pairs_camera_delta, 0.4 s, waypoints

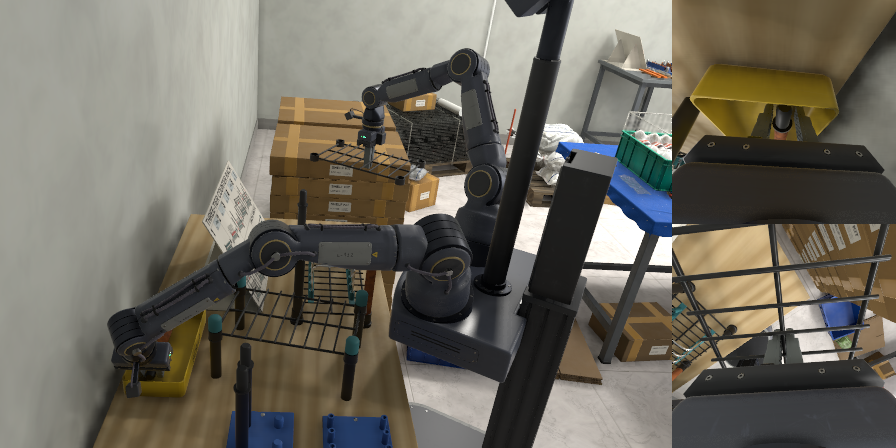R 105 -197 1841, -8 89 46, 47 -37 80, 6. L -409 327 1246, -9 55 83, -100 -5 -7, 30. Base. Camera 910, 8 -89 -45

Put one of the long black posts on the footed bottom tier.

R: position x=+0 y=-2 z=-1 rotation rx=-0.1 ry=+0.0 rz=+0.1 grip=-6 | L: position x=+1 y=-12 z=-7 rotation rx=-0.5 ry=-0.1 rz=+0.0 grip=-1
